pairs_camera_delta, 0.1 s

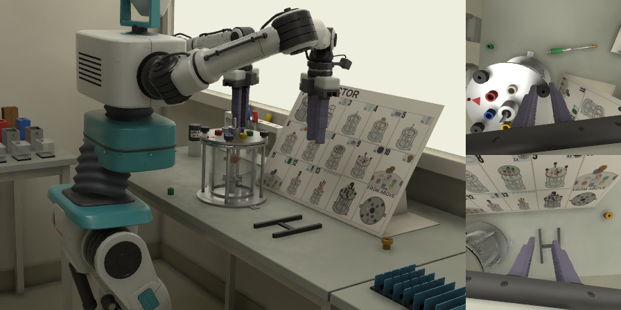R 220 -47 1790, -4 97 24, 39 23 -89, 35. L 20 -96 2046, -4 97 24, 56 -18 81, 25. Base. Camera 607, 4 -97 -24

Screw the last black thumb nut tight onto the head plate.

R: position x=+0 y=+0 z=+0 | L: position x=+0 y=+1 z=-1 rotation rx=+0.0 ry=-0.5 rz=-0.1 grip=+15 | base forward=+0 left=+0 turn_left=+0.0
